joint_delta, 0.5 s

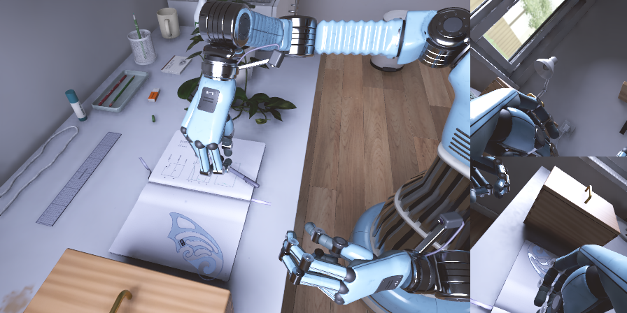R joints 77 66 -27 84 82 -91 -1, 646 -241 871, -33 -16 -93, 78 51 -36, 2, tips 17 75 127, 26 94 127, 7 93 127, -10 63 71, -20 60 63. L joints 29 13 -10 116 35 -25 59, 622 -22 872, 18 -98 -8, -94 -15 -30, 34, tips 16 -64 127, 26 -114 127, 7 -114 127, -9 -63 72, -20 -61 63. Torso joints 189. Camera 821 144 1317, -32 -61 -73, -87 50 -4

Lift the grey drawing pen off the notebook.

R487508507512501509505498t500501499i499498499m500499499r500500495l501500495 L500500500500499499500499t500501500i500500500m500500500r500500500l501500500
